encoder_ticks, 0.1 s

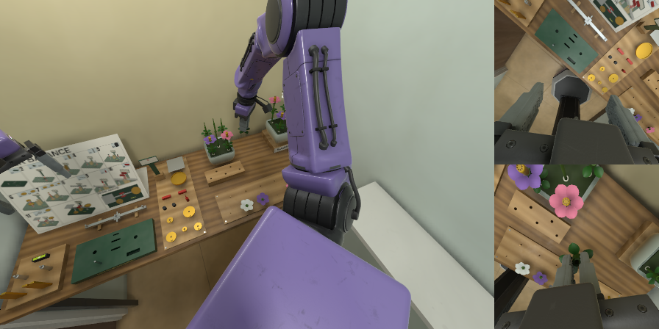R joints 152 22 -33 99 17 -50 -42, 437 -528 240, 8 2 -100, 23 -97 0, 13. L joints 141 -7 29 62 16 -96 58, 565 38 405, 0 0 -100, 0 -100 0, 94. Torso joints 830. Base. Head -55 52. Camera 93 -61 731, 35 -50 -79, -82 -58 0
3782,2297,1668,3177,2242,1478,1566,13,3653,1966,2375,2759,2232,958,2711,94,830,0,0,2048,1423,2642

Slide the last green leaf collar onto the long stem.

3740,2269,1719,3067,2283,1374,1656,8,3652,1966,2376,2758,2233,958,2711,94,830,0,0,2048,1425,2642
